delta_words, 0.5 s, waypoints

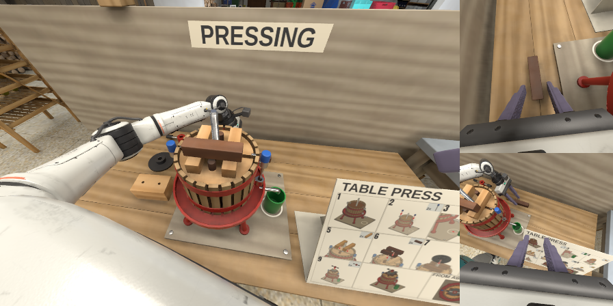R 272 129 110, -1 87 50, 100 0 3, 38. L 83 490 459, 50 86 -6, -12 0 -99, 54. Base. Camera 529, 0 73 68, 100 0 0

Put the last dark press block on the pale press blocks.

L right 8 down 14 near 1 tipaway 0 close 40 B500500500
